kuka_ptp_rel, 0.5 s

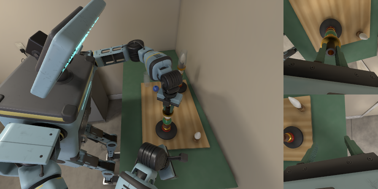R joints 85 57 -63 121 -119 85 50, 502 -251 954, 40 8 -91, 16 -99 -1, 76. L joints 118 10 -91 78 -85 91 126, 528 9 1004, 0 0 -100, 85 -53 0, 25. Torso joints 440. Base. Camera 419 -413 1598, -3 68 -74, 100 -4 -8

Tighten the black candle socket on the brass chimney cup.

L: PTP_REL {A1 -1.18, A2 0.03, A3 1.69, A4 0.01, A5 -1.35, A6 1.24, A7 -58.50}
L: GRIP(15.1)
